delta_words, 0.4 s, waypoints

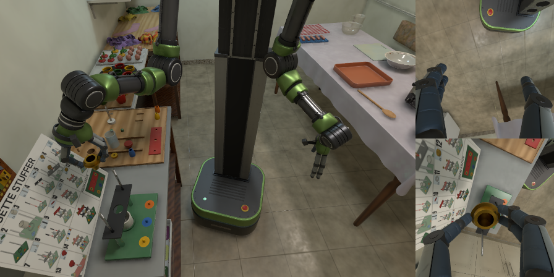R -366 527 447, 1 100 3, 86 -2 51, 43, tips 0 -30 145, 12 29 146, -12 30 147. L 456 785 639, 0 100 0, 26 0 97, 126, tips 0 75 145, 12 -74 147, -12 -74 147. Base. Camera 809, -1 70 71, 100 2 0

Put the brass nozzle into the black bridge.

R right 55 down 55 near 73 tipnear 1 ccw 11 close 15t500519495i500486496m500483496 L right 0 B500500500
